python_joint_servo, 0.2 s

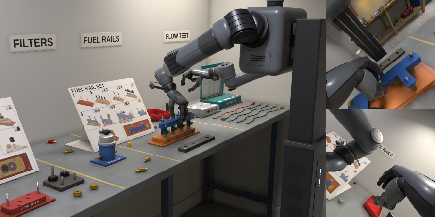R joints 11 64 -52 118 -42 -39 101, 551 -160 226, 60 13 -79, 77 17 62, 30, tips 17 23 124, 26 71 125, 6 70 125, -13 40 67. L joints 60 16 -67 64 91 -102 -124, 489 15 99, 2 1 -100, 100 -3 2, 25, tips 17 -27 124, 25 -68 125, 6 -67 124, -14 -43 56. Torso joints 828. Base. Camera -552 1517 544, 59 -78 -21, -80 -60 0
right.servo_j([0.197, 1.124, -0.899, 2.055, -0.728, -0.676, 1.762])
right.gripper.move(0.030)
right.move_thumb(0.017, 0.023, 0.124)
right.move_index(0.026, 0.071, 0.125)
right.move_middle(0.006, 0.070, 0.125)
right.move_ring(-0.013, 0.040, 0.067)
left.servo_j([1.041, 0.275, -1.164, 1.124, 1.585, -1.782, -2.159])
left.gripper.move(0.025)
left.move_thumb(0.017, -0.027, 0.124)
left.move_index(0.025, -0.068, 0.125)
left.move_middle(0.006, -0.067, 0.124)
left.move_ring(-0.014, -0.043, 0.056)
torso.move(0.828)
base.move(0.000, 0.000, 0.000)

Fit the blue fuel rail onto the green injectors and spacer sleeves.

right.gripper.move(0.031)
right.move_thumb(0.017, 0.024, 0.124)
left.servo_j([1.043, 0.275, -1.163, 1.122, 1.587, -1.786, -2.159])
left.gripper.move(0.027)
left.move_thumb(0.017, -0.025, 0.124)
left.move_index(0.025, -0.070, 0.125)
left.move_middle(0.006, -0.070, 0.124)
left.move_ring(-0.013, -0.042, 0.057)
